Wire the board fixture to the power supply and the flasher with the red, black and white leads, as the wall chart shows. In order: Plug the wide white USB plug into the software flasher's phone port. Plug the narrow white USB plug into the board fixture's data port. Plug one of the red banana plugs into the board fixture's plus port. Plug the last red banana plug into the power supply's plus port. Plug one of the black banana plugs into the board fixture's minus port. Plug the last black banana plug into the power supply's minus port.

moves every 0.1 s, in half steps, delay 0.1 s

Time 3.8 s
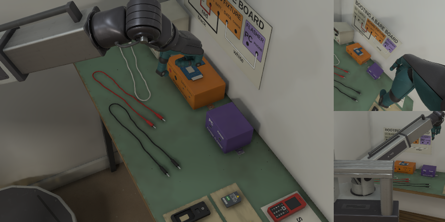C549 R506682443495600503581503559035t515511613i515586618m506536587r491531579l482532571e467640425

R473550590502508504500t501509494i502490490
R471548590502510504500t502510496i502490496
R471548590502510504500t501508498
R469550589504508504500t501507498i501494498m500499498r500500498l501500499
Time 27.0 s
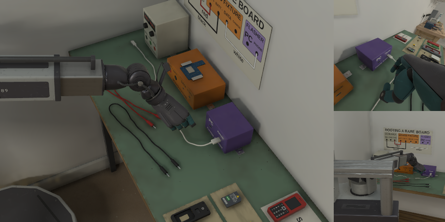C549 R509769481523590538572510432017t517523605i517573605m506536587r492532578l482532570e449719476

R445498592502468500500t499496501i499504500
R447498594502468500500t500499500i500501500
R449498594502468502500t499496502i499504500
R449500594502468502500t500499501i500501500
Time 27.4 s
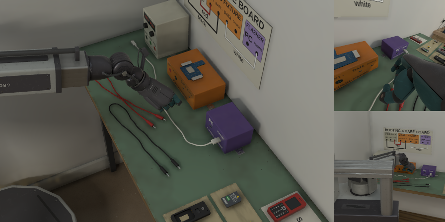C549 R498768499516589542585509448021t516520605i516576605m506536587r492532578l482532570e440719483

R449500596500468502500t499495502i499504502
R451500596498470502500t500499500i500501500
R453500596500470502500t499495502i499504504
R453502598500468502500t500498501i500502502
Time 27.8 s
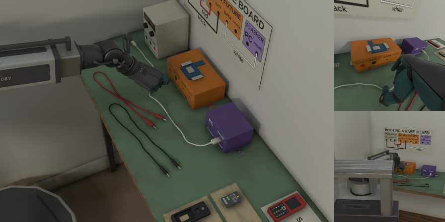C549 R486768520505590544595510469026t516516607i516579607m506536587r492532578l482532570e433718494

R453502598498468502500t499495504i499505507
R453504598498468502500t500497503i500501502
R453506598496468500500t499495505i499504505
R455508600496468500500t500498503i500502501
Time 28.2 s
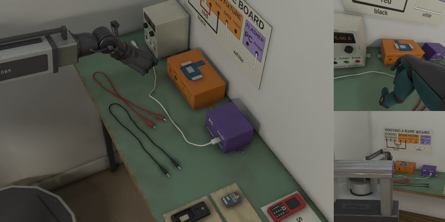C549 R473769544493591541599510495033t515512611i515583612m506536587r492532578l482532570e427718511

R458510601496466502500t500496507i500505507
R460512601496466502500t500495508i500506508
R463516601494464500500t498492508i500508507
R469520597492464499500t501491504i501508502
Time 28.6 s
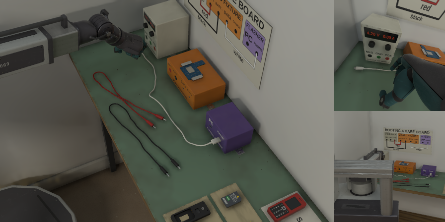C549 R464771566483593534598510520042t515506619i515590620m506536587r492532578l482532570e426720527

R481518572494472498500t502490502i500508499
R491516547496482498500t503493500i500505499
R498512526498488500500t500496500
R499508516498492500500
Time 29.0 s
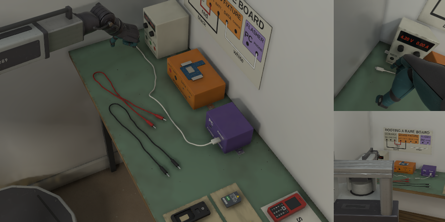C549 R460775579480594526593510536056t516496622i515598620m506536587r492532578l482532570e427722536

R501504508t498500500
R502502504500498500500t499500500
hold
hold
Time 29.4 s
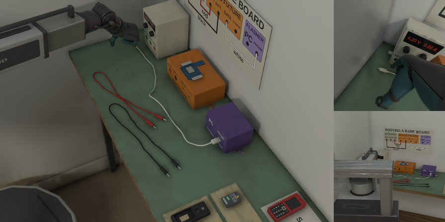C549 R459776581479595524591511539057t515495622i515599620m506536587r492532578l482532570e428723538

hold
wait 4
R503512508500498498500
R503522518502498498500
R503532520502498498500
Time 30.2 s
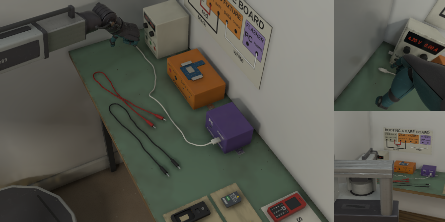C549 R460777582479595524591510540057t515495622i515599620m506536587r492532578l482532570e428724539

R501536518
R499526508
R496512498
R489502493
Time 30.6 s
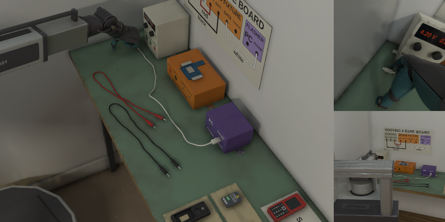C549 R459784586480595525591509541058t515495622i515599620m506536587r492532578l482532570e428730541

R483500489
R477500486
R471500484
R471500484
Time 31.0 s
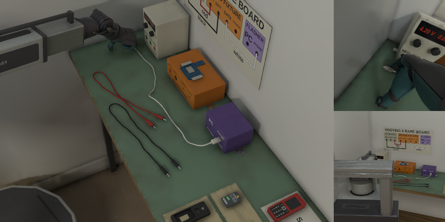C549 R456784583480595525591508541058t515495622i515599620m506536587r492532578l482532570e424730539

R475500484
R481502487
R487500493
R496494498
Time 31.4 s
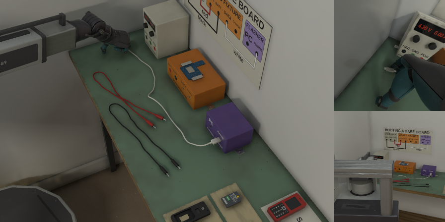C549 R450784580480595525591508541058t515495622i515599620m506536587r492532578l482532570e419729536

R504490500500498500500t500501500i500498501
R510486501t500505500i500495501
R516484505500496500500t500508500i500493502
R519486507498494500500t500509498i500491498
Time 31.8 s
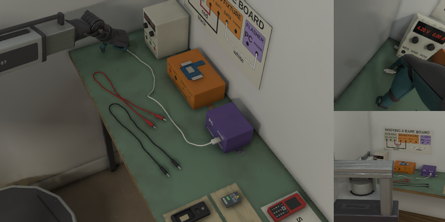C549 R450782580480595525591508542055t515496622i515597620m506536587r492532578l482532570e419728536

R520490504498494498500t500511491i500490492
R522494504500494498500t500510488i500489487
R523496506500494498500t500509488i501490486
R523498506498494498500t501509491i502490491
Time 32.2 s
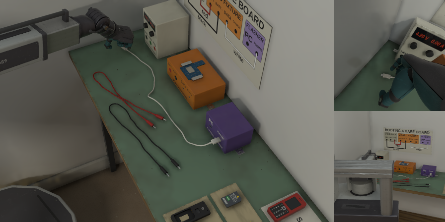C549 R454780581480595523589508546035t515510615i515584614m506536587r492532578l482532570e423726537

R522498504498494498500t501509494i502490496
R518498503500494498500t501510496i501491499
R512500503t501510497
R506500502500498500500t501504498i501494499
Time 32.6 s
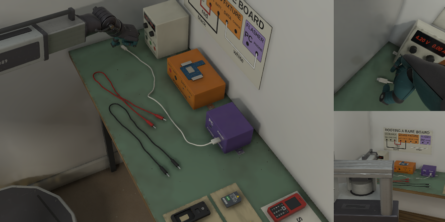C549 R458779582480596521586507550018t516521605i517572606m506536587r492532578l482532570e428725538

R504500502t501502499
Rt500501500
Rt500503500i500499500
Rt500501500i500498500
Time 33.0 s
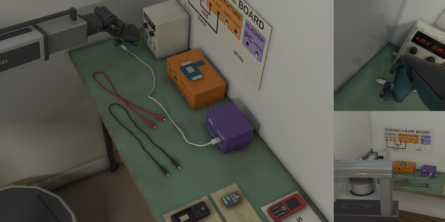C549 R459779583480596520586507551010t517527604i518566605m506536587r492532578l482532570e429725539

Rt501505498i501494497m500499497r500499497l501499498
R502502500500498500500t500501500i500501500m500501500r499500500l500500501
R502508500500490500500m500500501l500500501
R500514502500480500500r500500501
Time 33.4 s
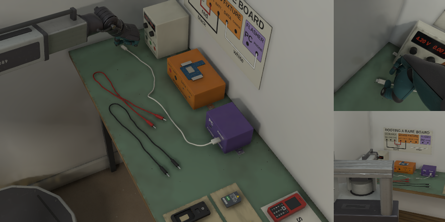C549 R459779583480596520586507551004t518530603i519563604m506536585r491531577l482532569e429726538

R498524504500472500500i499501501
R498532504500470500500
R500530502500480500500
R500524502500490502500
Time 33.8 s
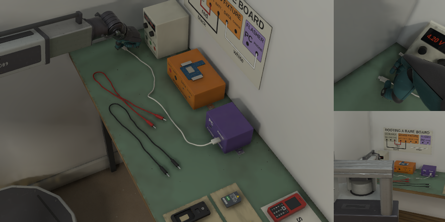C549 R458785583477596515573507568007t517529604i518566605m506536587r491531579l482532571e434731538

R498516502
R500512500500498500500
R502510498
R500510498
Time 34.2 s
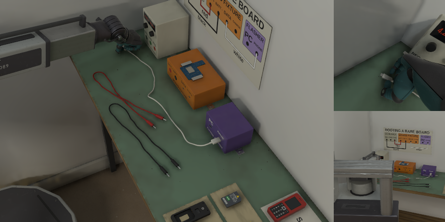C549 R458788584476596515571507570007t517529604i518566605m506536587r491531579l482532571e434733538

R500510498
hold
Ri500502502
hold
Ri499502502
hold
R500506500t500501500i499500502
Rt500505500i500497501
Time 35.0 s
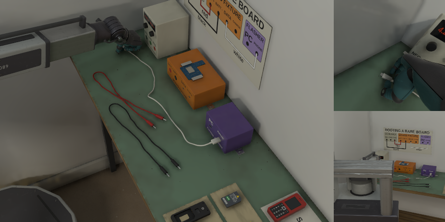C549 R458788584477596515571506570007t517529604i518566604m506536587r491531579l482532571e434734538

hold
Rt500504500i500496500
Ri500496500
Rt500502500
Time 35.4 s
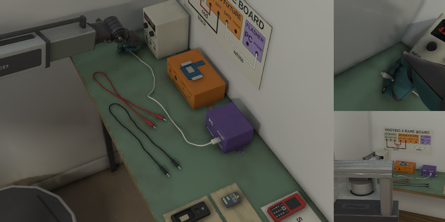C549 R458789584476596515571507570000t517534604i519561603m506536587r491531579l482532571e435734538

Rt500502500i500497500
Rt500499500i500500501
Rt500501499i500498500m500500498r500499497l501500499
Rt501504497i501496498m500498496r500499496l502499496
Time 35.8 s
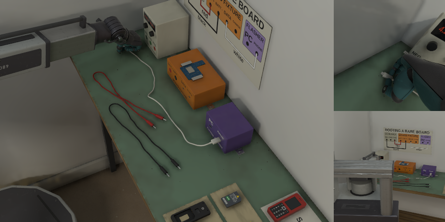C549 R458789584476596515571507570000t517534604i519559603m506536587r491531579l482532571e435734538

Rt501505497m500498496r500499496
Rt500506498i501494498m500498496r500499496l502499496
Rm500498496r500499496l502499496
Rm500498496r500499496l501499496
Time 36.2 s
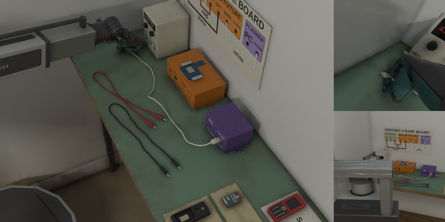C549 R458789584476596515571507570000t518536603i519558603m507534582r492530574l483531566e435734538

Rm500499496r500499496l501499496
Ri501494497m500499496r500499496l501500497
Rm500499496r500499496l501500497
R500500500m500499496r500499496
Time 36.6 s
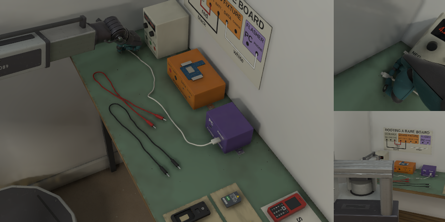C549 R458789584476596515571507570000t518536604i519558603m507532577r492529570l484530561e435734538

R500496500m500499496r500499496l500500498
R502490500
R502484500t501503498i501497499m500500497r500500497l500501499
R502478500t500501498i500499499m500501499r500501498l500501500
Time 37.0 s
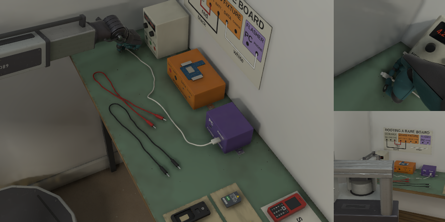C549 R458787584476596515571507570000t518536604i519557603m507531573r492528567l484530558e434733538

R502474500m500502501r500501499l500501502
R502476500m500502503l500501504
R500480500r499501501
R500488500
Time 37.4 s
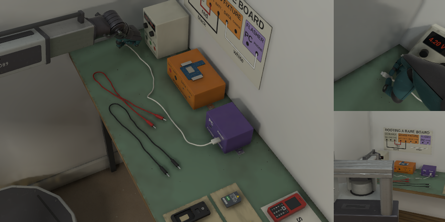C549 R458781584476596515571507570000t518536604i519558603m507533574r492529567l483531560e434727538

R502494500
hold
R502498500m500500502l501500502
hold
hold
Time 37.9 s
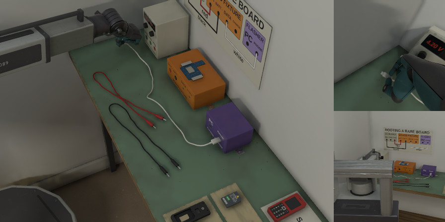C549 R458780584476596515571507570000t518536604i519558603m507533576r492529569l483531561e434727538

R499498490500510500500
R498496480498522502500
R496494474496530502500
R496494472494534502500
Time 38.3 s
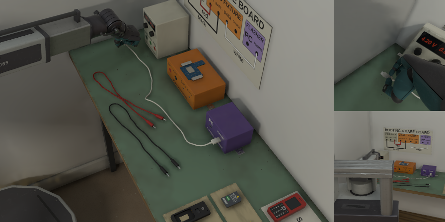C549 R458780580477596517580509559000t518536604i519558603m507533577r492530569l483531561e430725536

R496496468494534502500i500497499m500500499
R496496468496534502500t500503498m500500498r500500497l501500500
R496496468496534502500i501496499m500500497r500500496l501500499
R496498468496534502500t500504497i501495498m500499496l501500498
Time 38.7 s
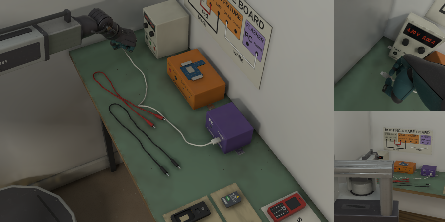C549 R456779574480596520591512539000t518536604i519558603m507533575r492529568l483531561e425724534

R496498468496536502500t500505497m500499496r500500496l501500498
R494500468494536504500i501495497r500500496
R494500468496534504500m500500498l501500499
R496500468496534504500t500506496i501493497
